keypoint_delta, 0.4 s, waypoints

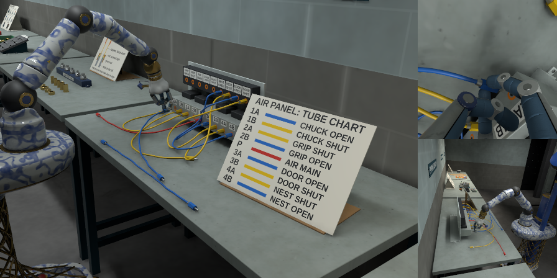R -179 537 1763, 24 96 17, 77 -29 56, 17, tips 0 28 101, 11 1 143, -11 2 143. Base. Camera 609, 1 36 93, 100 -2 0

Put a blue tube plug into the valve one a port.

R501500498503499503496502498t500500500i479499488m521498488 B500500500
